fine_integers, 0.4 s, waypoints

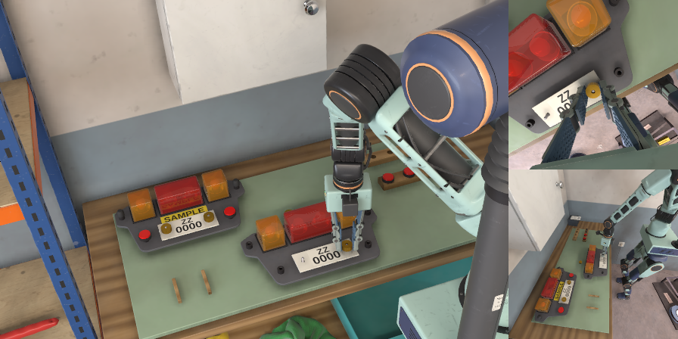R 400 132 70, 1 0 -100, -29 -96 0, 24. Base. Camera -565 561 1187, 74 -18 -64, -30 -95 -8
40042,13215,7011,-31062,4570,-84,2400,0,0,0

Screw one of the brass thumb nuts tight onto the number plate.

40079,13355,7314,-30774,6274,-75,1446,-1,8,2
